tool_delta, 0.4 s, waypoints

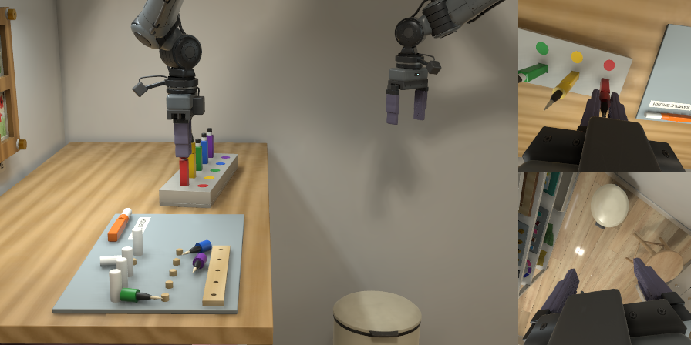R 367 297 1733, 0 100 0, 77 0 64, 94. L -159 323 1462, 1 100 0, -7 0 -100, 18. Base. Camera 437, 0 25 97, 100 0 0

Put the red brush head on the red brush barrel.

R500500500 L500500500499499599493 B500500500
